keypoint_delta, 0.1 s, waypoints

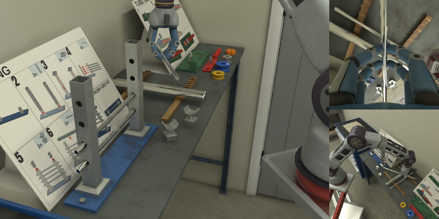R -7 399 1132, -4 100 -4, 98 5 22, 6, tips 19 -10 147, 18 12 147, -18 11 146, -18 -11 146. Base. Camera 539, 0 47 88, 100 0 0

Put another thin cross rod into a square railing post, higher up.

R517460466512501519500499497t500518491i500474487m500475487r500523488 B500500500
